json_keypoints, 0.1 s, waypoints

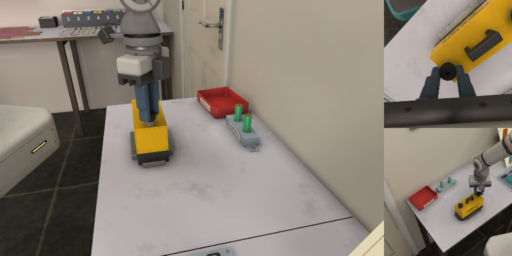R 414 165 940, -1 0 -100, 20 98 0, 25. Base. Camera 605 -312 1182, -18 86 -49, 98 20 -1
{"arm": {"points": [414.9, 164.9, 1060.2, 409.8, 142.4, 940.3, 418.7, 186.6, 940.1]}, "base": [0.0, 0.0, 0.000]}

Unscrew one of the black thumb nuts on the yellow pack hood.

{"arm": {"points": [415.2, 164.6, 1060.8, 418.4, 138.3, 940.8, 409.5, 190.6, 940.8]}, "base": [-0.1, 0.0, 0.000]}
